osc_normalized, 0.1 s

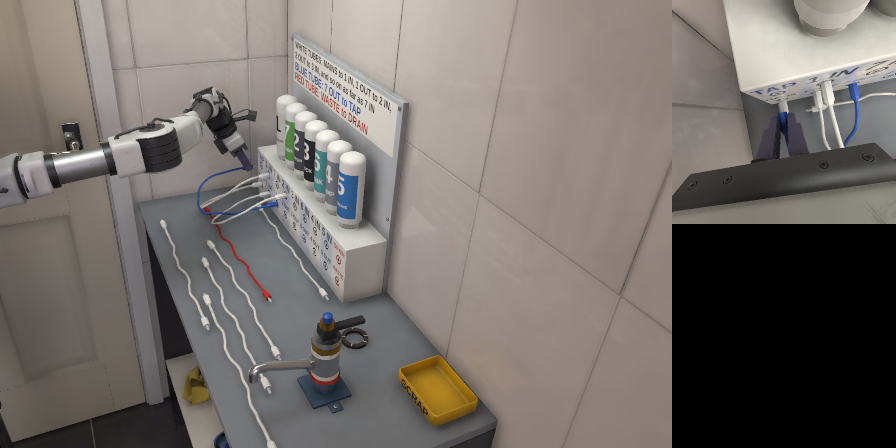R 891 285 114, 45 0 -90, 0 -100 0, 12. Base. Camera 421 -1169 856, 40 75 -52, 90 -44 5

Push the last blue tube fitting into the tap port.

[0.020, 0.002, 0.001, 0.000, 0.000, 0.000, 0.99, 0.000, 0.000, 0.000]
